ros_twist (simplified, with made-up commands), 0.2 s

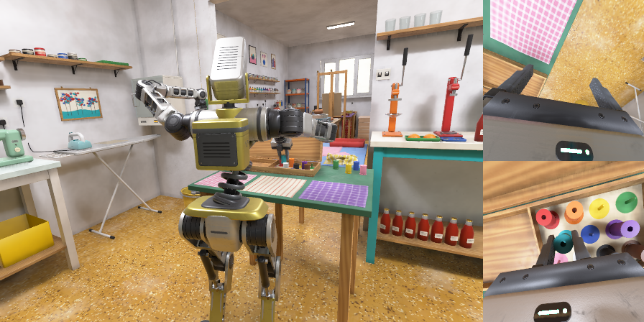R 561 -150 73, 41 -9 -91, -23 -97 0, 31. L 413 280 243, 0 0 -100, 0 100 0, 110. Base. Camera -854 -284 399, 94 26 -23, 26 -97 -5

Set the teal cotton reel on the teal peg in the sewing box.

right_twist: {linear: {x: 0.000, y: -0.001, z: -0.021}, angular: {x: 0.00, y: 0.00, z: 0.00}}
right_gripper: {position: 0.025}
left_twist: {linear: {x: 0.000, y: 0.000, z: 0.000}, angular: {x: 0.00, y: 0.00, z: 0.00}}
left_gripper: {position: 0.110}
cmd_vel: {linear: {x: 0.000, y: 0.000}, angular: {z: 0.00}}
